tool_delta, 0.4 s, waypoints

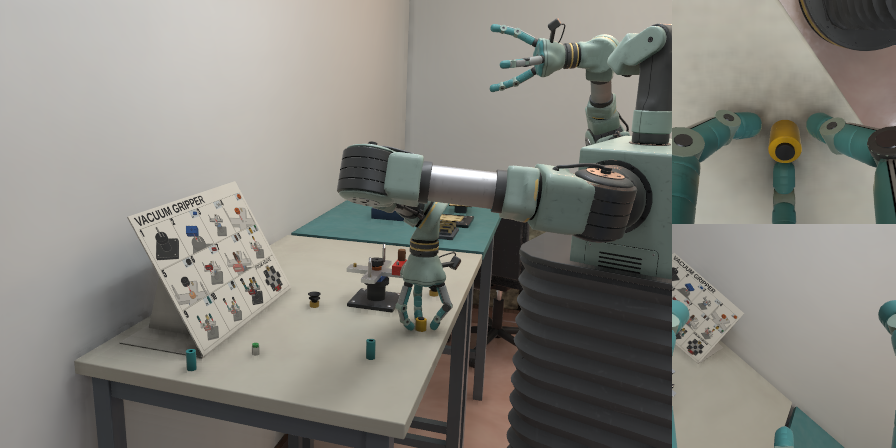R 388 -22 1557, -100 7 6, 5 -12 99, 142, tips 0 -82 147, 71 41 147, -71 41 147. L 185 519 1257, 0 100 0, 89 0 -46, 40, tips 0 28 147, 24 -14 147, -24 -14 147. Base. Camera 538, 0 24 97, 100 -1 0

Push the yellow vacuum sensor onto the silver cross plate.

R500500500500500500500 L500500500500500500489t500494500i495503500m505503500 B500500500
